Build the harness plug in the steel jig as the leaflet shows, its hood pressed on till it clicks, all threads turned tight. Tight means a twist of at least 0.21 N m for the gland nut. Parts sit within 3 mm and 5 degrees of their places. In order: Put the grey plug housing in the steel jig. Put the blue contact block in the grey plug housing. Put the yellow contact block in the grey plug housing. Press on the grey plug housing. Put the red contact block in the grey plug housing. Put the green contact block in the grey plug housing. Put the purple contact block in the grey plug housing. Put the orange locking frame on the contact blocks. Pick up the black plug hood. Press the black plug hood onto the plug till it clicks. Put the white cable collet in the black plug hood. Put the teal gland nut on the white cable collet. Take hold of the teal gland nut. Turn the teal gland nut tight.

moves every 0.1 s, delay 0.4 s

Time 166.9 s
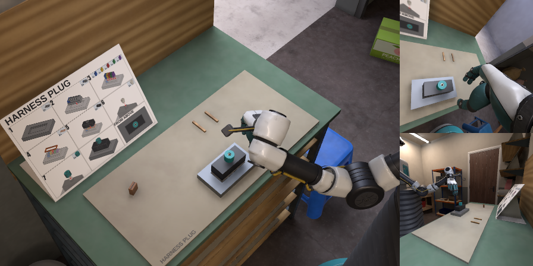C554 R538766441499600500489500599048t514516625i524578625m506578625r490540566l478539559e607760401

hold
hold
hold
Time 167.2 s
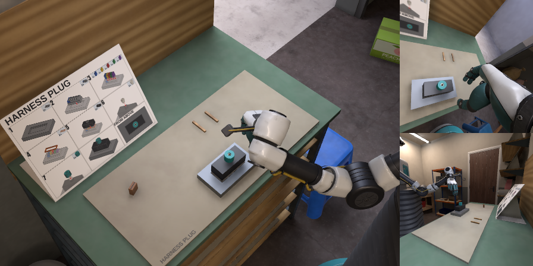C554 R538766441499600500489500599048t514516625i524578625m506578625r490540566l478539559e607760401

done
